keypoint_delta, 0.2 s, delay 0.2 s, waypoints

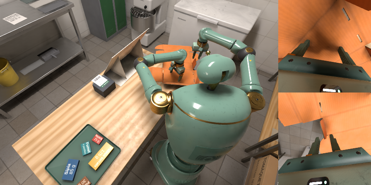R 458 817 942, 0 100 -1, -99 0 12, 33. L 287 897 815, 1 100 1, -47 0 88, 96. Base. Camera 911, 0 81 59, 100 0 0

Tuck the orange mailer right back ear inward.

R501518500500501502500501502 L500505500498500505503501497 B500500500
